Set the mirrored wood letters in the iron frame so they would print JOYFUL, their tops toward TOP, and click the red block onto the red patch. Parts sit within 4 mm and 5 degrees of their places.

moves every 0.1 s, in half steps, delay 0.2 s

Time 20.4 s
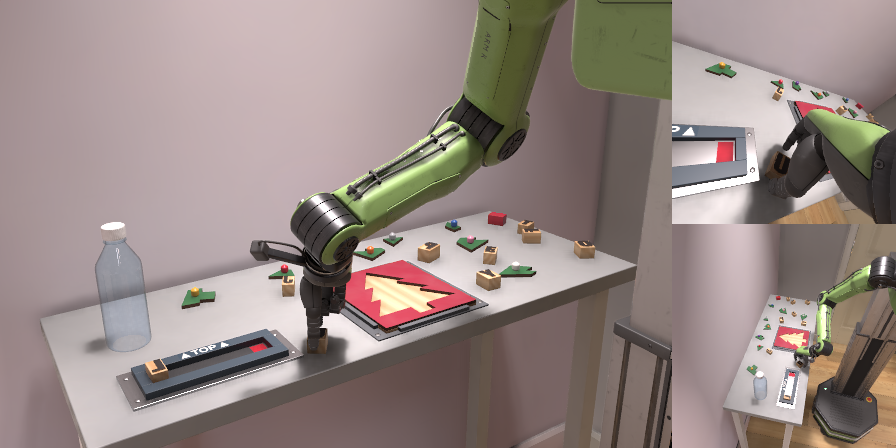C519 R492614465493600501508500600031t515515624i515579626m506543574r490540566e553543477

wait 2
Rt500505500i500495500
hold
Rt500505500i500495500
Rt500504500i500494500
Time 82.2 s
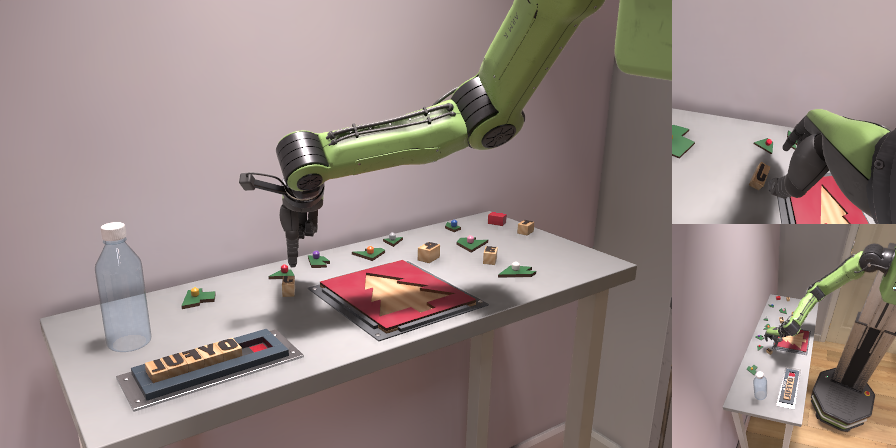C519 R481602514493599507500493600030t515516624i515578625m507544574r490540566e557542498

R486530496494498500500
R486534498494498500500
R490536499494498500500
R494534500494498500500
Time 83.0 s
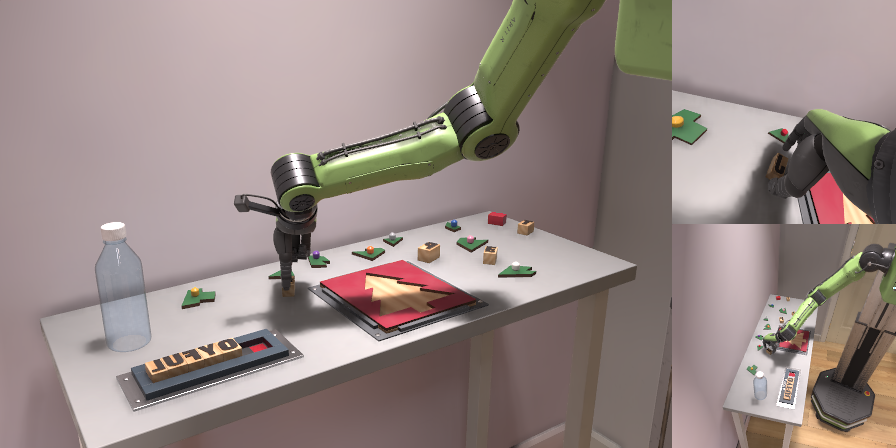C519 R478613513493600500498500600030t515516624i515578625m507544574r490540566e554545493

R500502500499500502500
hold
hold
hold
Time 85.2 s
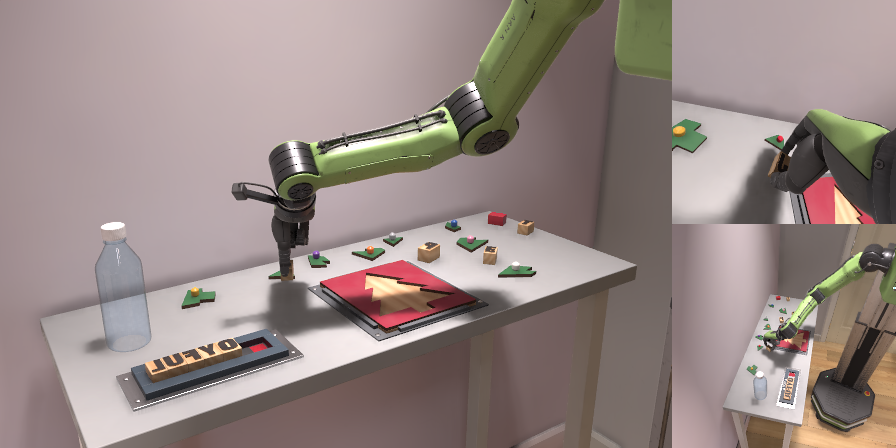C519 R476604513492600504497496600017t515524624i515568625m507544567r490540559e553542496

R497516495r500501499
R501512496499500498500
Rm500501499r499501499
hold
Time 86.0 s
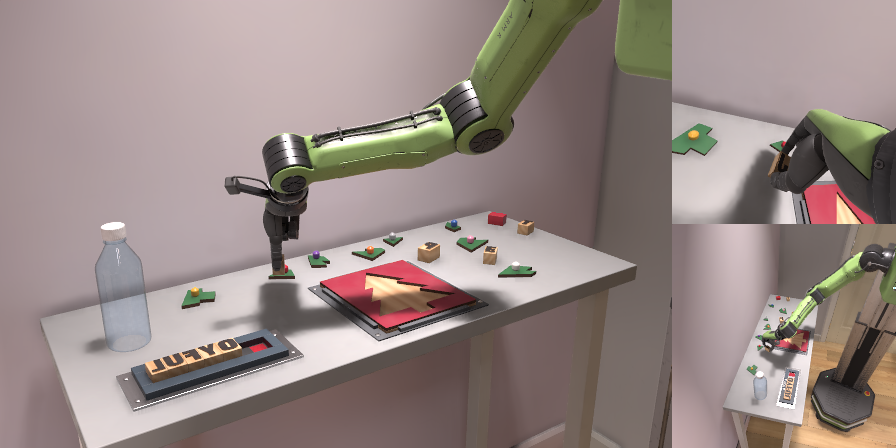C519 R474604512493600503493497600018t515523624i515568625m507545563r489543556e552543495

B481499547
R502496499 B475499560
R501496496 B472498568
R501498498500500500500 B470498572
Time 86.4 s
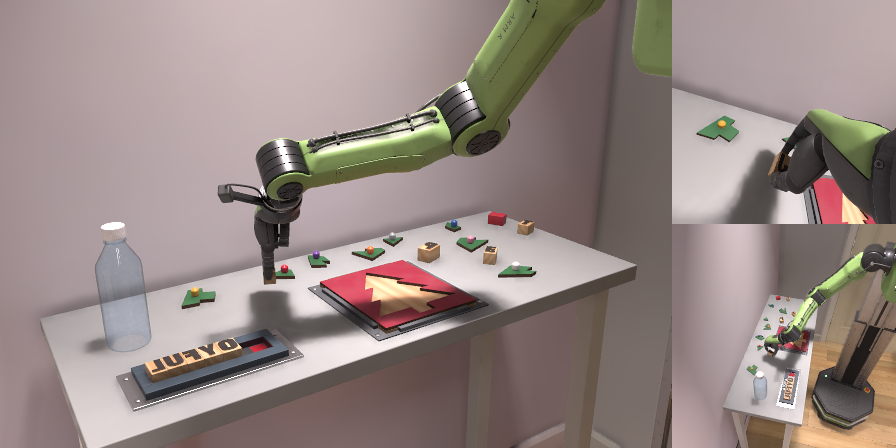C519 R469604498493600502481497598018t515524624i515568625m507545563r489543556e549543490

B469498573
B470498569
R500500500 B474498563
B478499552
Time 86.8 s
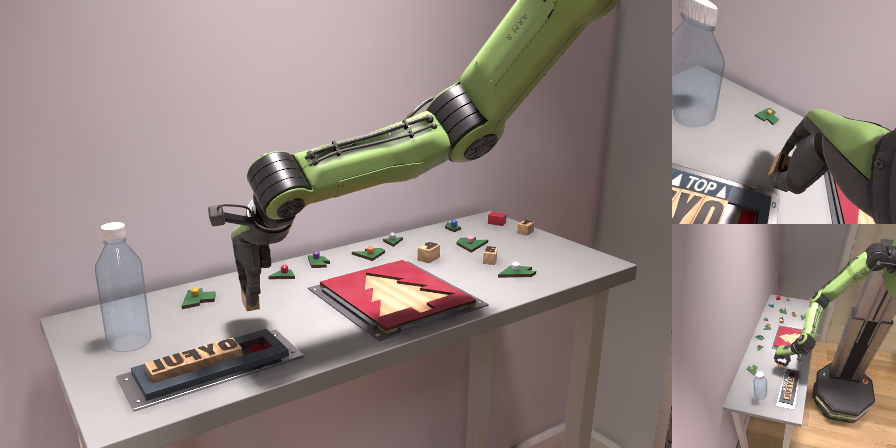C519 R465603473492600501461497592018t515524624i515568625m507545563r489543556e545543482

R498502499 B484499538
B490499522
hold
R499502502
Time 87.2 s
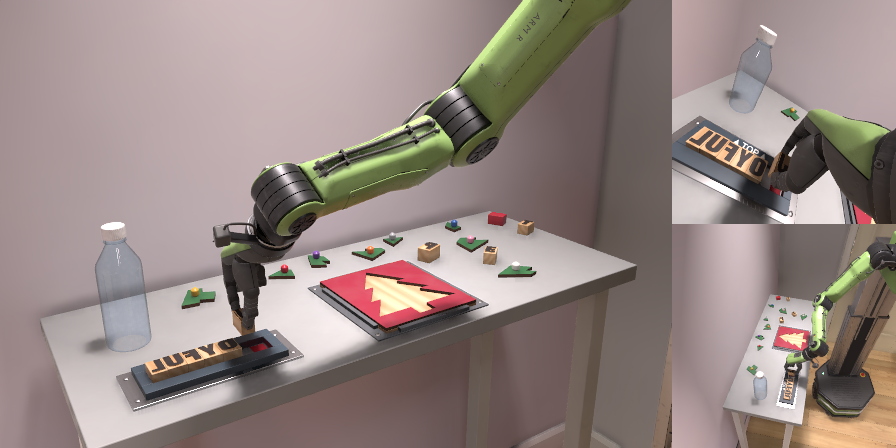C519 R466603459492600500450497587018t515524624i515568625m507545563r489543556e544543478

hold
hold
hold
R503504505 B500500500
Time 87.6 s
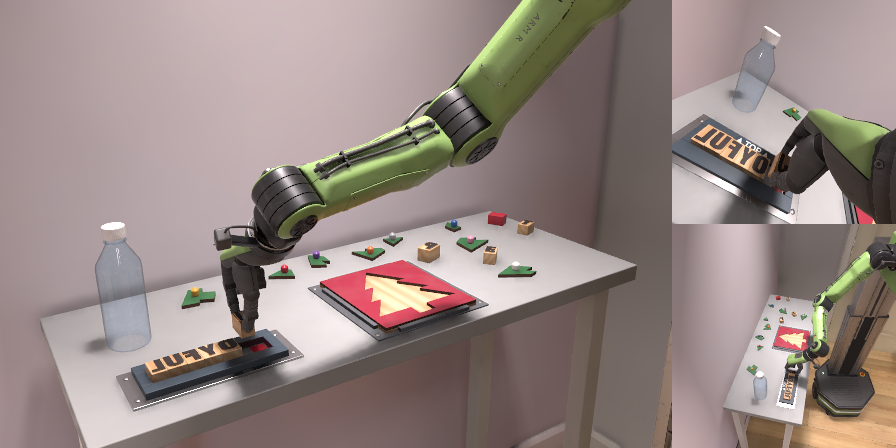C519 R466604459492600500450496587018t515524624i515568625m507545563r489543556e544543478

R506510510500498500500
R506518510
R504520507
R503520505499500498500
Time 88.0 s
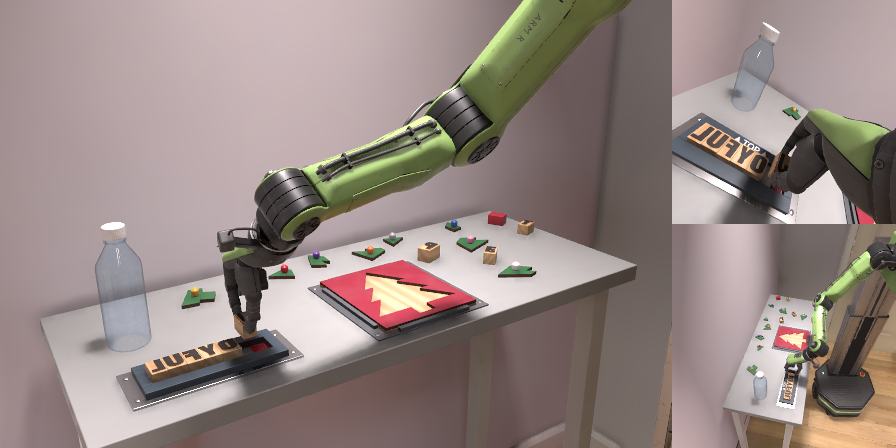C519 R466606461492600500449496586018t515524624i515568625m507545563r489543556e545543478

R501514502
R500508500
R500504500
hold
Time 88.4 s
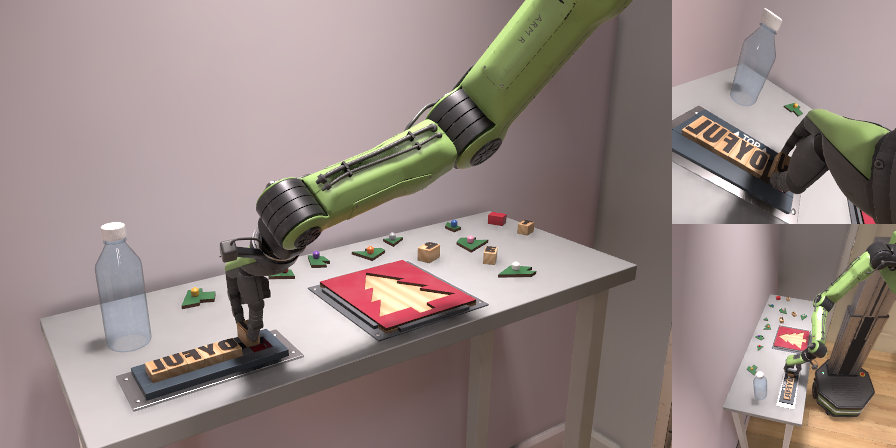C519 R467609461493600499449497586018t515524624i515568625m507545563r489543556e545544478

hold
hold
R497500495
R494500492498500499500
R496504493
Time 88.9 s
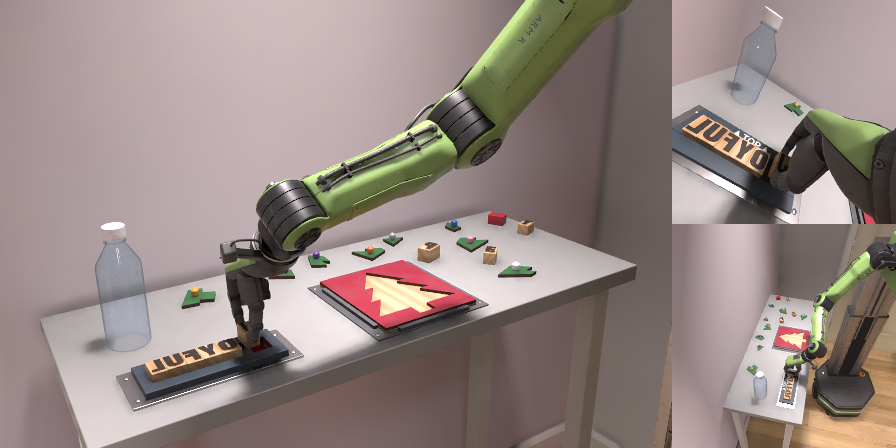C519 R467609461494600499449498586018t515524624i515568625m507545563r489543556e545544477

R499508498
R500508500
R501506498500500500500
R501504496
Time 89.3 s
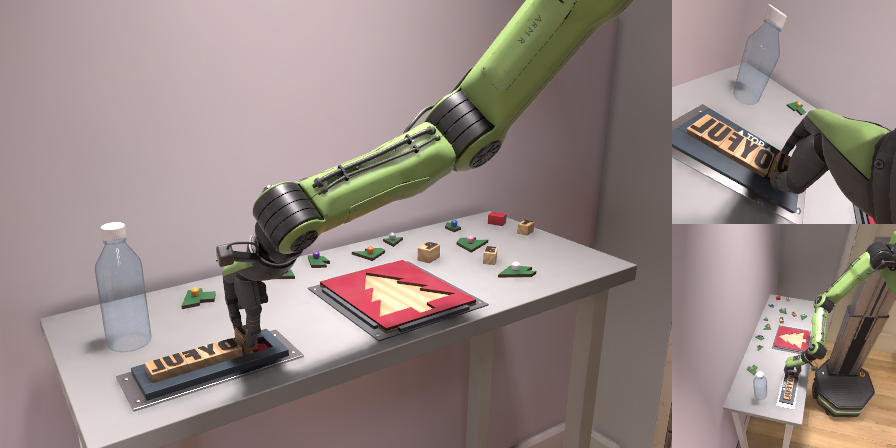C519 R466610461494600498449499586018t515524624i515568625m507545563r489543556e545544476

R503502497500500500500
R503504497
R501504496500500500500
R499504496498500499500
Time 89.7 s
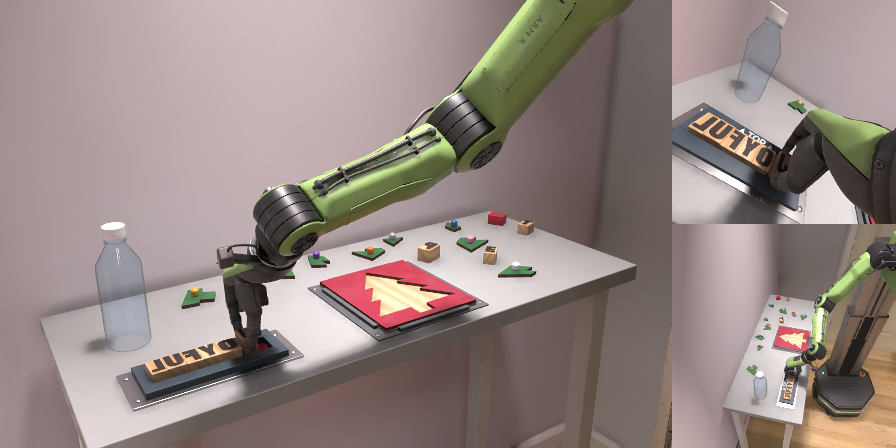C519 R466611460494600497449500586018t515523624i515568625m507545563r489543556e545544476

R497506497
R494508498
R494508498
R496506499
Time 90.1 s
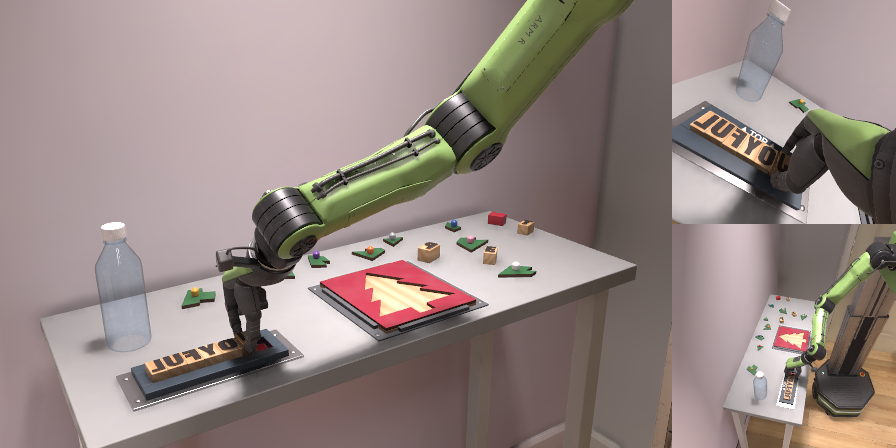C519 R466612460495600496449500586018t515524624i515568625m507545563r489543556e545545475

R496502499500500500500
hold
hold
Rt501509498i502491498
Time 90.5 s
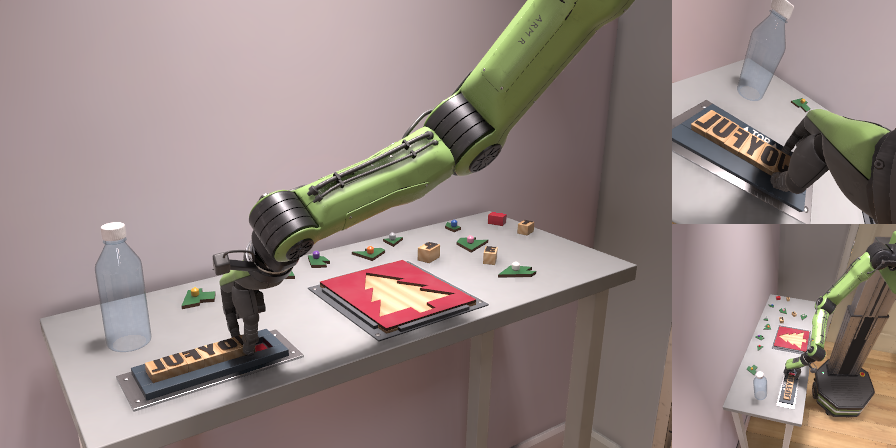C519 R465613459495600496449501586018t514524624i515568625m507545563r489543556e544545474

Rt500503500i500497500
Rt500499500i500501500
Rt500498500i500502500
Rt500497500i500503500
Rt501496500i500504500
Rt501494500i500507500m500499505r500499504
Rm500498507r500499505
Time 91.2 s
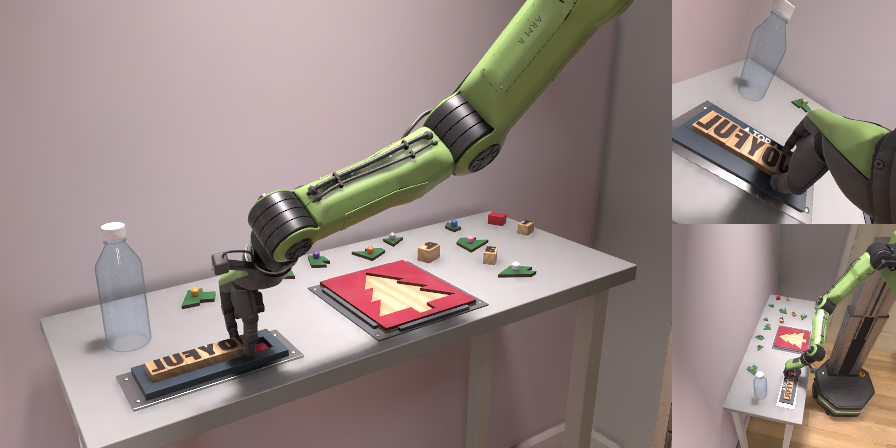C519 R465613459495600496449501586023t514521624i514572626m507545563r489543556e544545474

Rm500498507r501499505
Rm499500506r501499505
Rr500499505
R502498499
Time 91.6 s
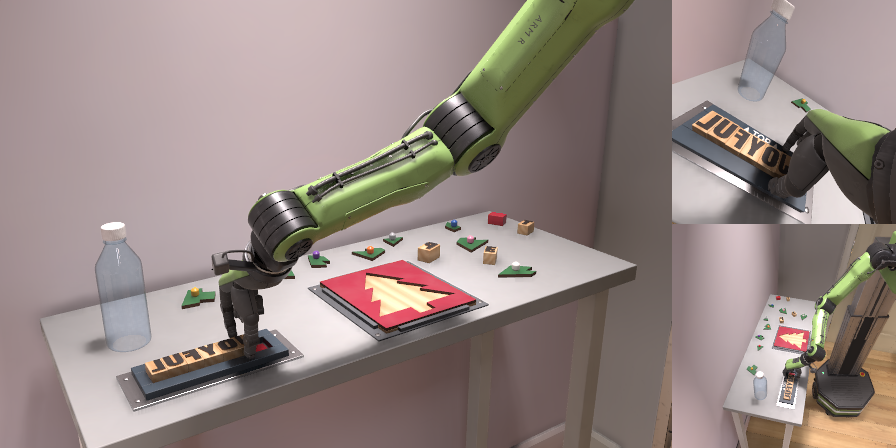C519 R465613459495600496449501586030t515516624i514578626m507543571r490541561e544545474

R502496499m500500501
R500488500502500501500r500500501
R500478500504498501500m500500501
R501470502506496502500
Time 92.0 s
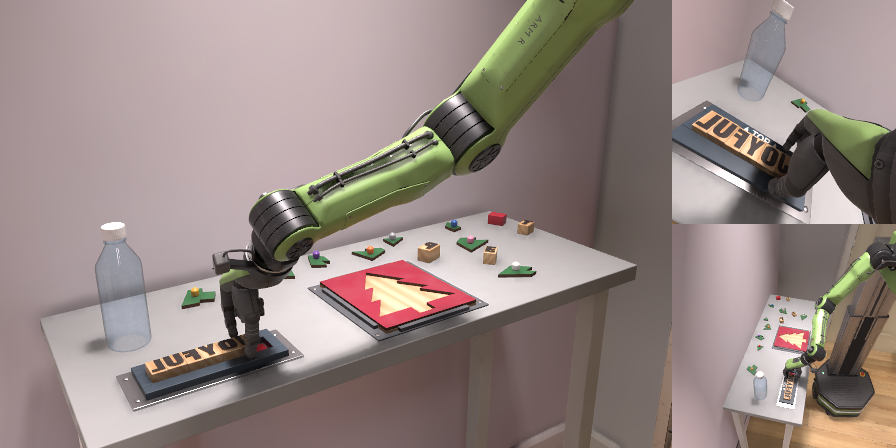C519 R465613459495600496449501586030t515515624i514578626m506543573r490540566e544545474

R502466509507490504500
R505470520510476503500
R510478534516460502500
R519482544523442500500
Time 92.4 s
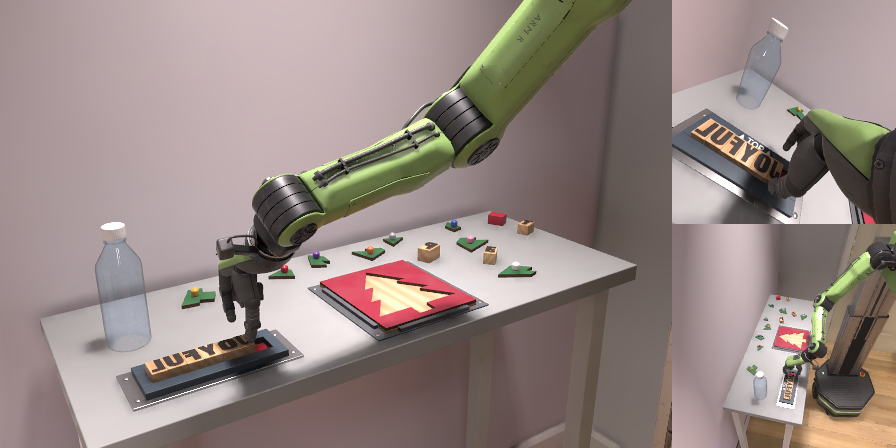C519 R465606461493600500445496583030t515515624i514578626m506543574r490540566e544543477

R530482551528430497500
R542486552534426490500
R549490550535428486500
R549496542531436483500
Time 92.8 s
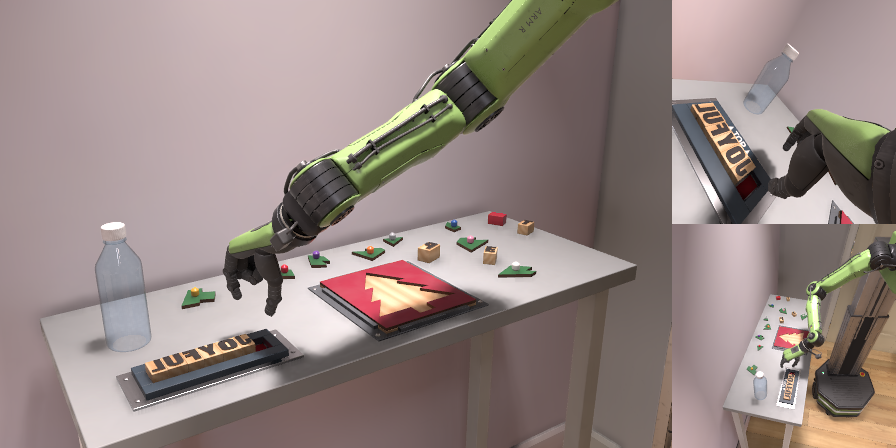C519 R470602471492599514415486550030t515515624i514578626m506543574r490540566e549535494

R547502535527446482500
R537504526520462487500
R525504517513476491500
R513504505505490495500
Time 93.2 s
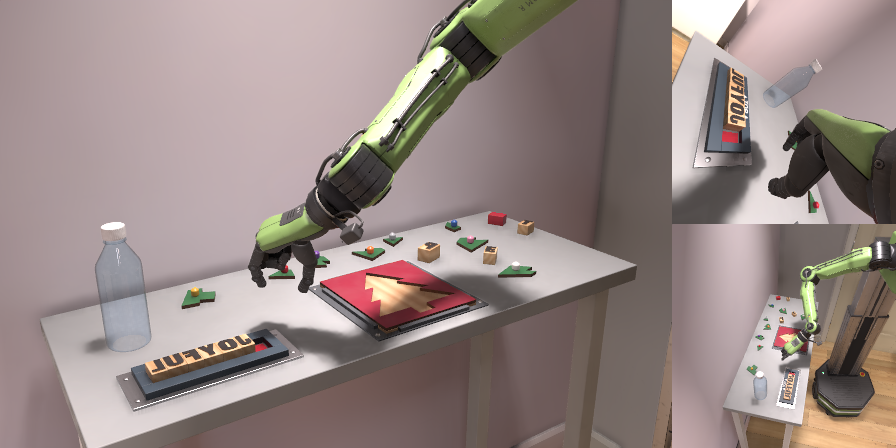C519 R480601481493594533400491503030t515515624i514578626m506543574r490540566e550516510

hold
hold
R500500500
hold
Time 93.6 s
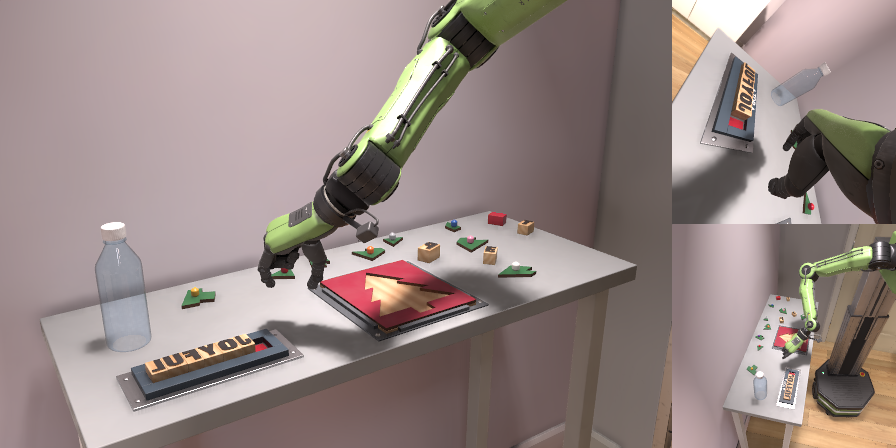C519 R482602482493593535400494498030t515515624i514578626m506543574r490540566e550514511

B494500500
B483500500
B469500500
B458500499
B449500499
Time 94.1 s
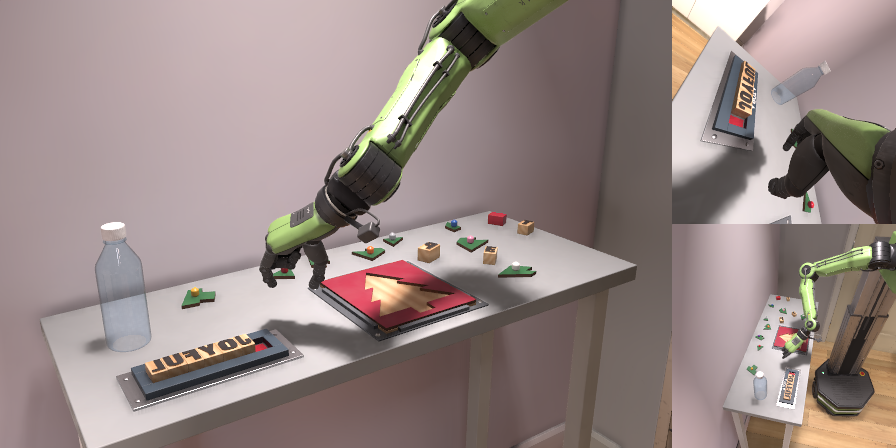C519 R483602483494593536400494498030t515515624i514578626m506543574r490540566e552514513

B441500499
B436500500
B434500500
B433500500
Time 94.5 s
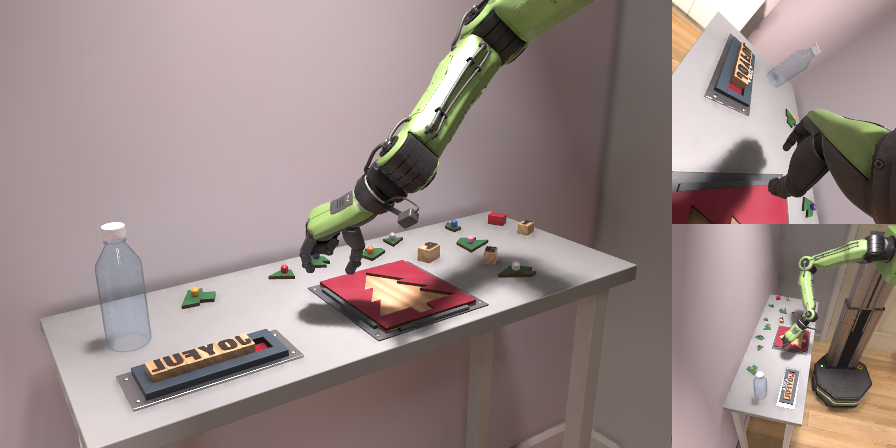C519 R499602498493593535400494498030t515515624i514578626m506543574r490540566e568514527

B436500500
B441500500
B448500500
B458500500
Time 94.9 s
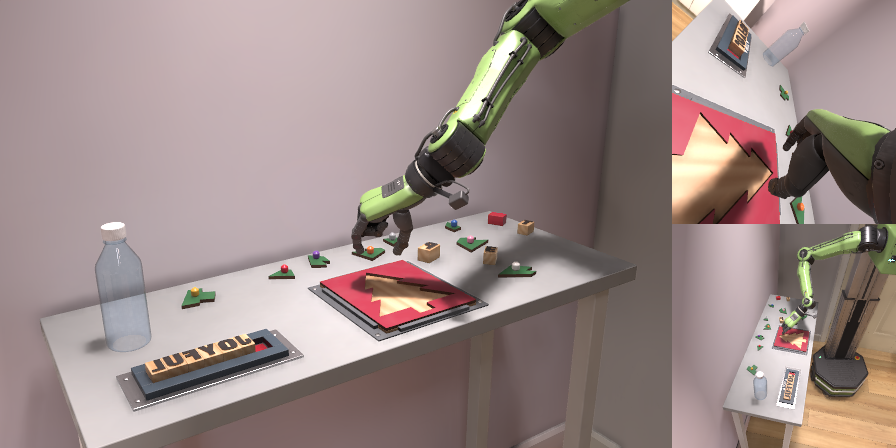C519 R522601519493593535400493498030t515515624i514578626m506543574r490540566e593514550

B469500500
B482500500
B493500498
B499500491
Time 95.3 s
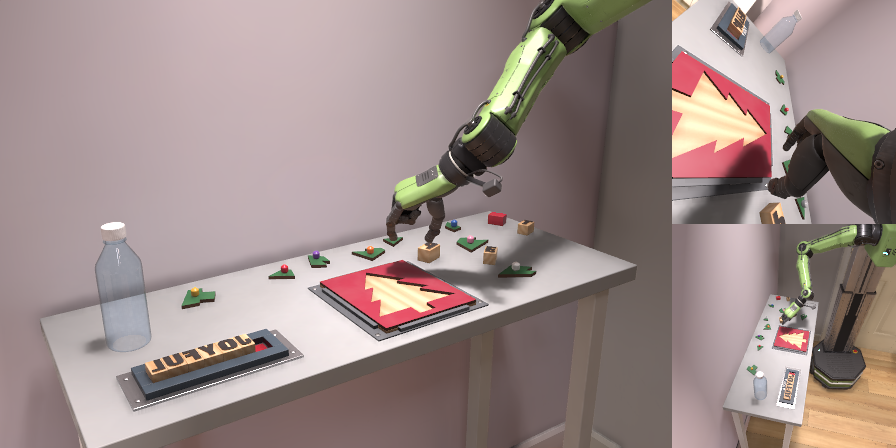C519 R534601530493593535400493498030t515515624i514578626m506543574r490540566e603514559

B501500478
R502500501 B501500463
R505500505 B500500450
B500500440
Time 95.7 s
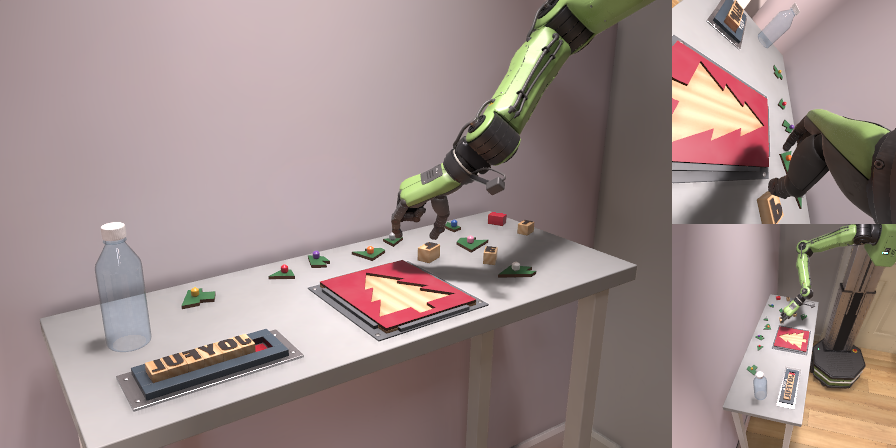C519 R536602534494593536400494501030t515515624i514578626m506543574r490540566e605514561

R501500502 B500500432
B500500426
R500498500 B500500423
B500500424
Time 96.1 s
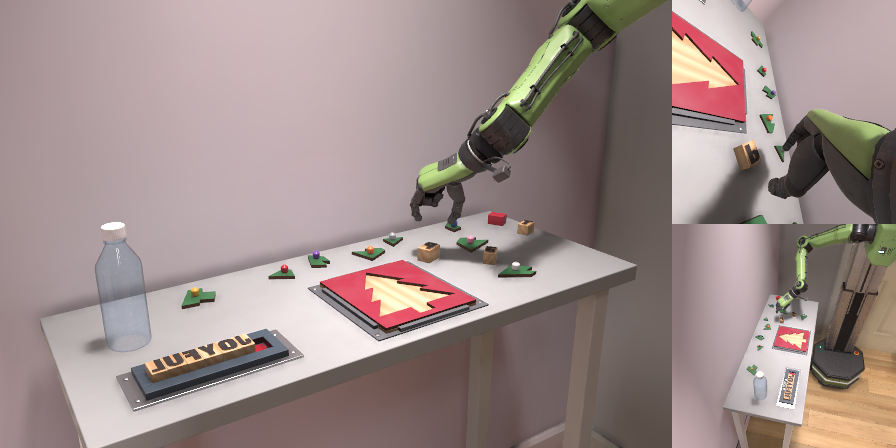C519 R549602558500593536402494518030t515515624i514578626m506543574r490540566e621514572

B500500427
B500500433
B500500441
R499500498 B500500452
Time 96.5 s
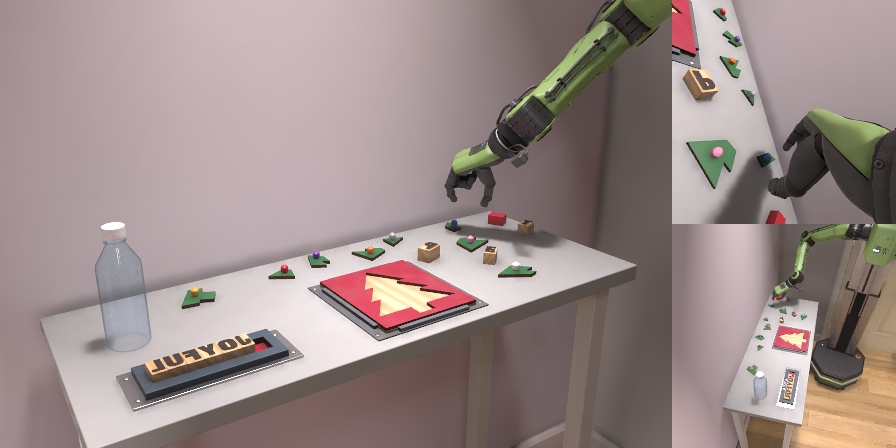C519 R571602584508593535408494539030t515515624i514578626m506543574r490540566e645514583

B500500465
R499500498 B500500479
hold
R497500497
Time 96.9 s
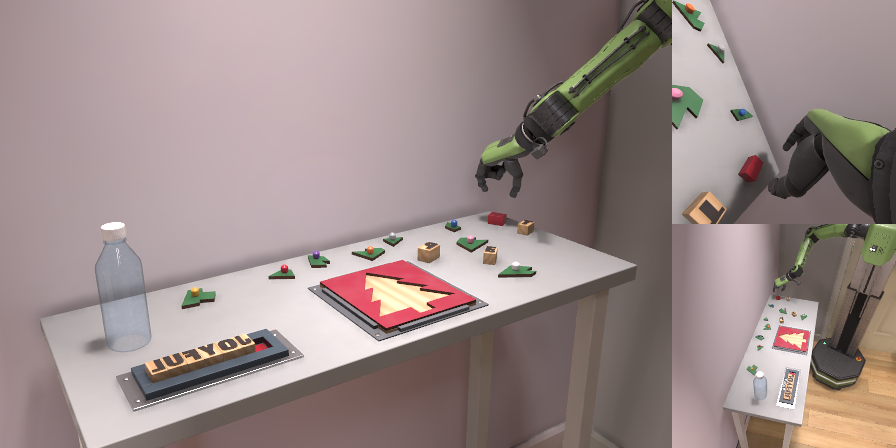C519 R589602599513593533415494552030t515515624i514578626m506543574r490540566e662514586

hold
hold
hold
R495508495501500498500t500499500i500501500
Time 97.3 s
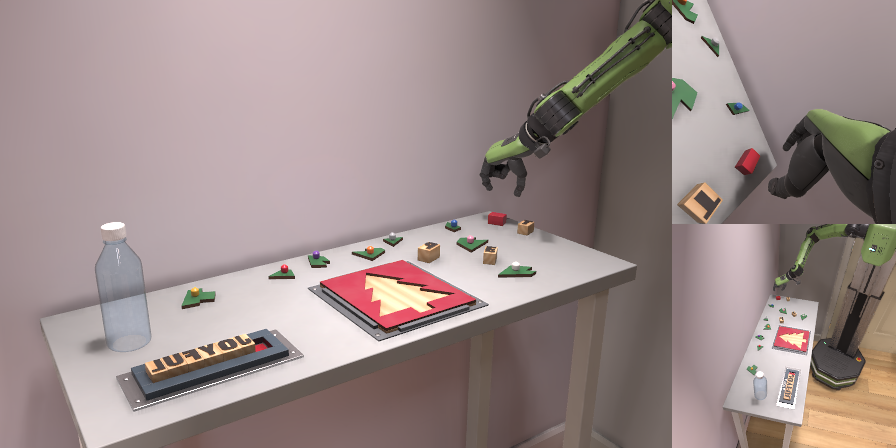C519 R590602600514593533416494553030t515515624i514578626m506543574r490540566e664514586

R490520489499500498500t500498500i500502500
R486532484497500495500
R484536483497500495500
R487538486497500495500
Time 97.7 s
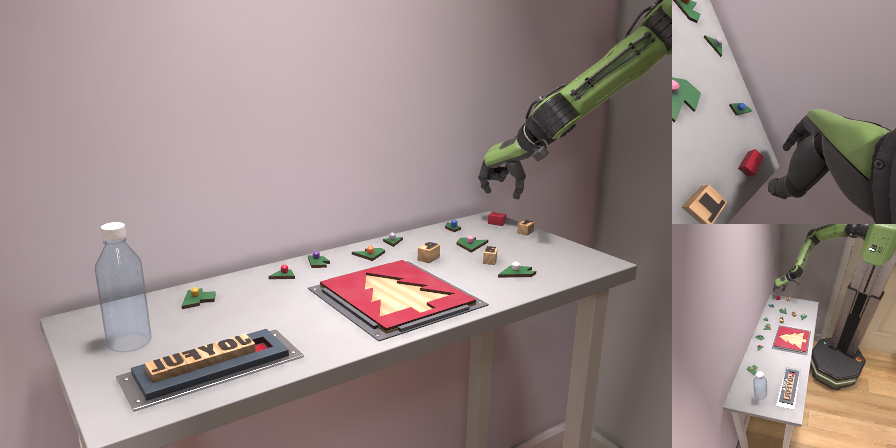C519 R589605598515593533416495553032t515514624i515579626m506543574r490540566e664522582

R492536492495498497500
R495530495
R499522498496500499500
R500514500
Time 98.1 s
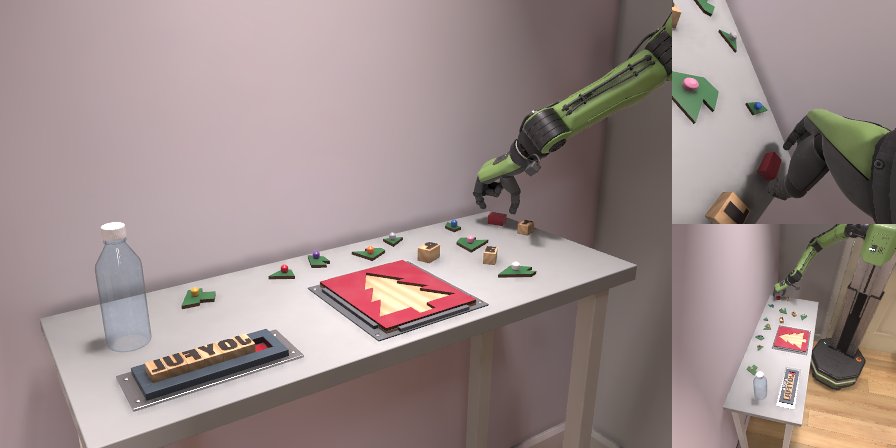C519 R587612596518594530415499553033t515514624i514580626m506543574r490540566e664530577

R500508500
hold
hold
hold
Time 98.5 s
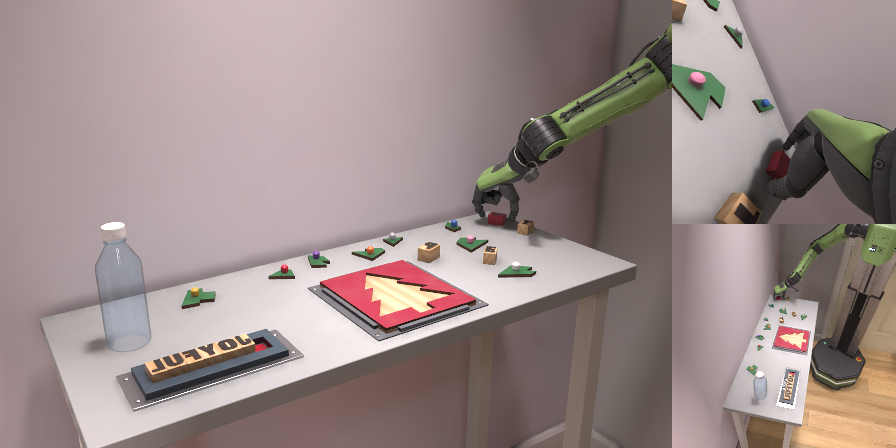C519 R587615596518594529415500553033t515514624i514580626m506543574r490540566e663532574

Rt500506500i500495500
hold
Ri500495500
Rt500504500i500494500
Rt500504500i500494500
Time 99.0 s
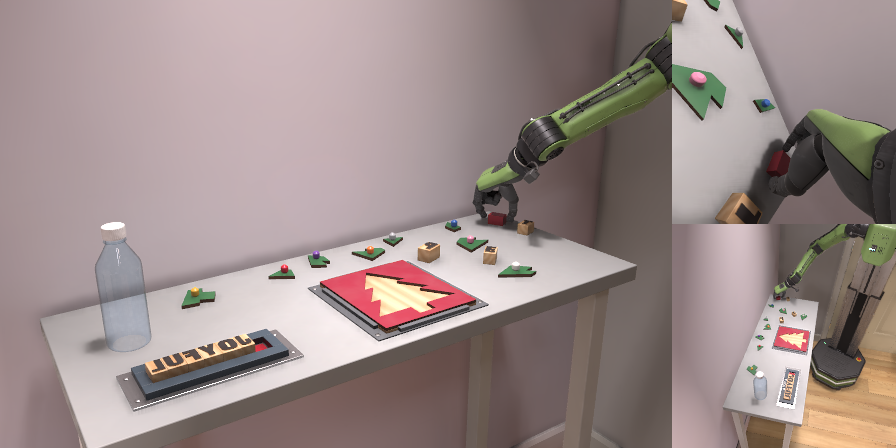C519 R587615595518594529415500553026t515519625i515576626m506543574r490540566e663532574

Rt500504500i500494500
Rt500504500i500494500
Rt500505500i500494500
Rt500503499i500496499
